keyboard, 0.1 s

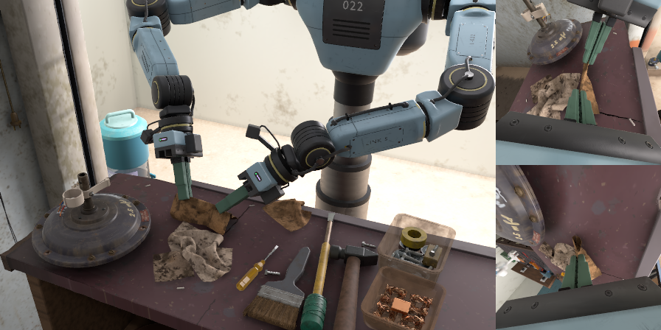R -129 585 856, 13 80 -58, 39 50 78, 2. L -49 584 811, -79 62 -3, 35 48 80, 2. Camera 635, 0 52 86, 100 1 0

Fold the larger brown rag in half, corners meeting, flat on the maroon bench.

R> d5 f1 w9 q1 x2 L> d5 f2 w10 q1 x2
